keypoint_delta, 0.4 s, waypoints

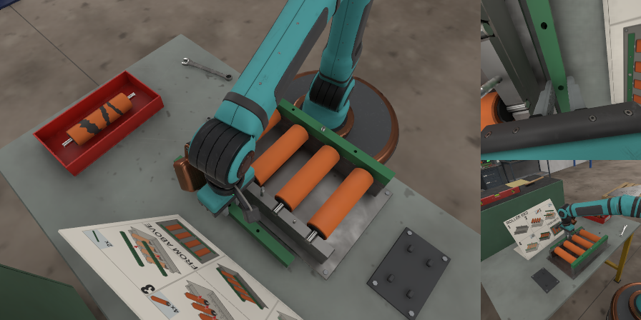R -36 627 252, 0 100 0, -69 0 -72, 22. Camera 650, -2 86 50, 100 2 0

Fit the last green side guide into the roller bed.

R523380502485501485514501516
